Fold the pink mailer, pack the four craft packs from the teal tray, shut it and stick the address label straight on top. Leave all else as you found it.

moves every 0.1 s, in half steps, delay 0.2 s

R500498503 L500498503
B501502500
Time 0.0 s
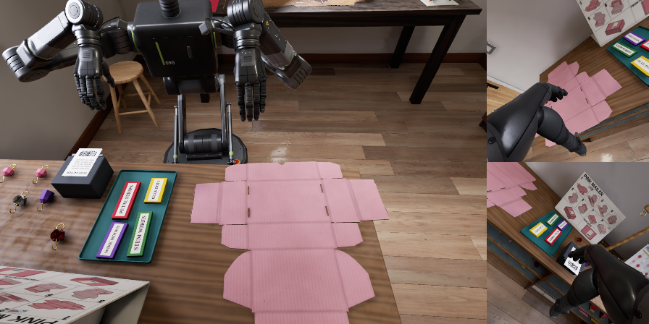C548 R392617430500600500505500400096t515488623i521606624m504606625r487607622l472604602e320604459 L498610406500600500494500600096t515512623i521394624m504394625r487393622l472396602e537620463

B503508499
B506517497
B510526496
B514533495
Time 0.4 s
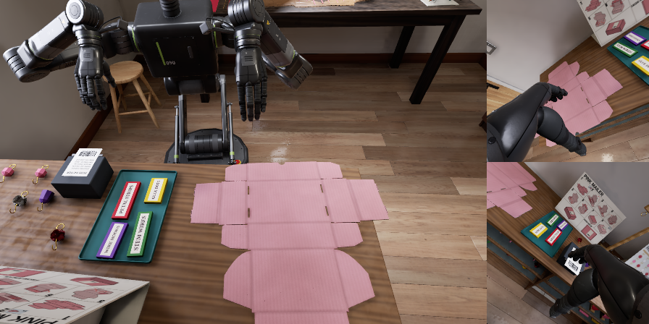C548 R393617430500600500505500400096t515488623i521606624m504606625r487607622l472604602e321604459 L499610405500600500495500600096t515512623i521394624m504394625r487393622l472396602e539620463

B516540495
B518546494
B520552492
B522556492
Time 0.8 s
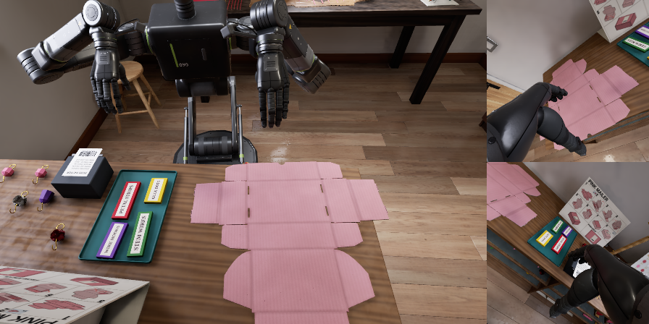C548 R408617425500600500504500400096t515488623i521606624m504606625r487607622l472604602e335604455 L514611398500600500496500600096t515512623i521394624m504394625r487393622l472396602e552620457

B524560491
B525562491
B525564491
B525563491
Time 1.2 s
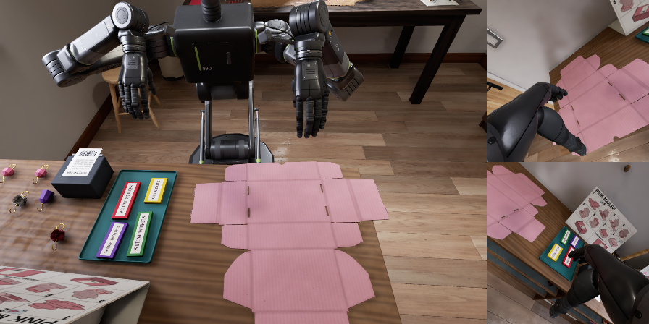C548 R428617418500600500501500400096t515488623i521606624m504606625r487607622l472604602e357604450 L533610389500600500498500600096t515512623i521394624m504394625r487393622l472396602e574620445

B525563491
B524560491
B523558491
R499498501 B521553492
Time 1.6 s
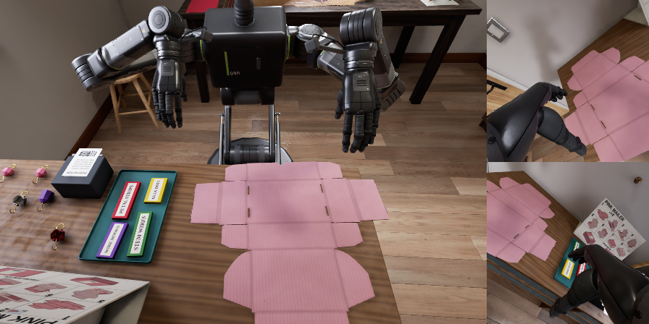C548 R456617407500600500498500400096t515488623i521606624m504606625r487607622l472604602e383604442 L560611375500600500501500600096t515512623i521394624m504394625r487393622l472396602e600620431

B519549493
B517543494
B514536495
B511528496
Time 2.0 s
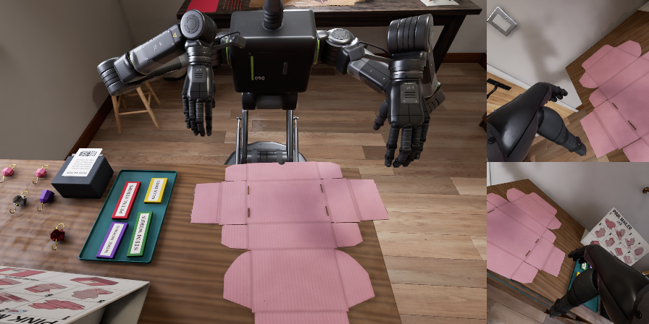C548 R476617399500600500496500400096t515488623i521606624m504606625r487607622l472604602e405604435 L580611364500600500504500600096t515512623i521394624m504394625r487393622l472396602e622620419

B507519497
B504511498
hold
hold
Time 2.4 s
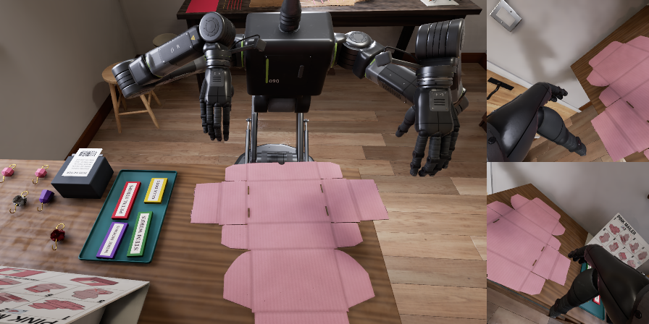C548 R486617395500600500495500400096t515488623i521606624m504606625r487607622l472604602e417604431 L589611359500600500505500600096t515512623i521394624m504394625r487393622l472396602e633620412

hold
hold
hold
hold
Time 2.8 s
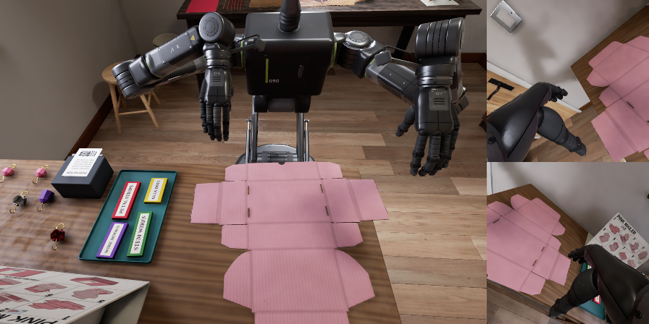C548 R486617395500600500495500400096t515488623i521606624m504606625r487607622l472604602e418604431 L589610359500600500505500600096t515512623i521394624m504394625r487393622l472396602e634620412

hold
hold
R500490503 L500490503
R500476506e506492500 L500476506e496482504
R500462506497500500500e510482504 L500458506497500500500e491466511
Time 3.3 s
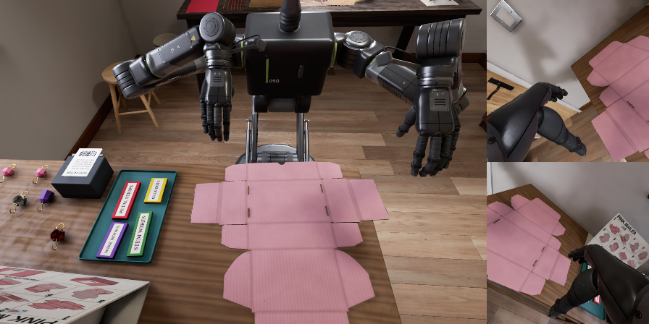C548 R486617395500600500495500400096t515488623i521606624m504606625r487607622l472604602e418604431 L589610359500600500505500600096t515512623i521394624m504394625r487393622l472396602e634620412

R501450507e511470509 L501446507e490454515
R500444506e511464509 L500442506e487450512
R499444501e513462507 L500444503e487450510
R500452500e510464507 L500452500e490454510
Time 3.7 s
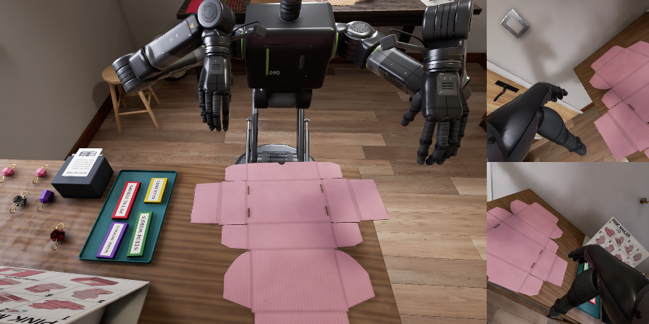C548 R486608396500600499495499400096t515488623i521606624m504606625r487607622l472604602e419600431 L589601360500600499505501600096t515512623i521394624m504394625r487393622l472396602e633613413

R500460500e507466510 L500462500e493460513
R500460500e505466511 L500460500e493460513
R501458501e507466510 L500458503e491458511
R500456503e508466509 L499456501e490458510
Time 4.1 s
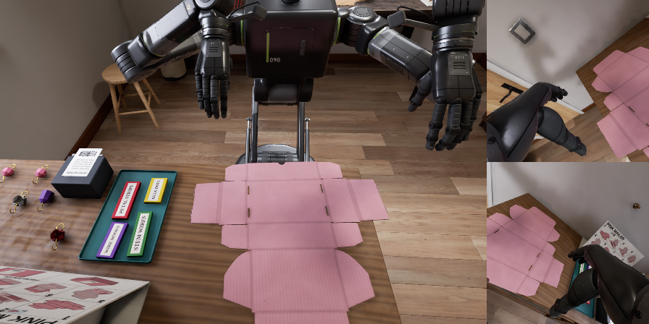C548 R486598395500600499495499400096t515488623i521606624m504606625r487607622l472604602e421592433 L589591359500600499505501600096t515512623i521394624m504394625r487393622l472396602e631603416

R500456500e507466507 L500456500500500500500e490458510
R499460499500500500500e508468506 L501460499e491460508
R500466500e510476504 L500468500e490468507
R500476500e508482506 L499476499e491474508
